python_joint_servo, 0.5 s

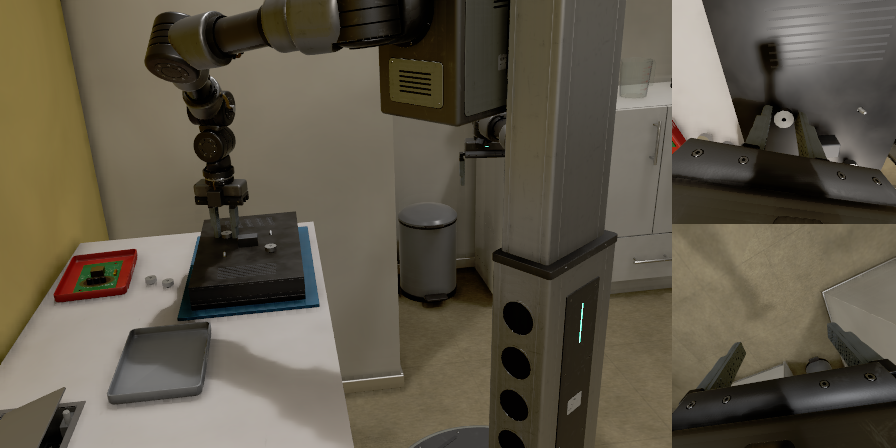R joints 11 10 27 86 20 -101 -1, 425 -503 25, 0 0 -100, 74 68 0, 110. L joints 83 25 -126 77 -50 2 -87, 554 270 76, 0 0 -100, -79 -61 0, 32. Torso joints 832. Base. Camera -702 972 645, 72 -59 -37, -65 -76 -6
right.servo_j([0.188, 0.170, 0.463, 1.502, 0.357, -1.758, -0.010])
right.gripper.move(0.110)
left.servo_j([1.455, 0.429, -2.207, 1.349, -0.880, 0.034, -1.516])
left.gripper.move(0.032)
torso.move(0.832)
base.move(0.000, 0.000, 0.000)

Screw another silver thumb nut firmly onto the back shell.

right.servo_j([0.187, 0.170, 0.463, 1.504, 0.357, -1.759, -0.010])
left.servo_j([1.483, 0.465, -2.174, 1.393, -0.926, 0.027, -1.405])
left.gripper.move(0.038)
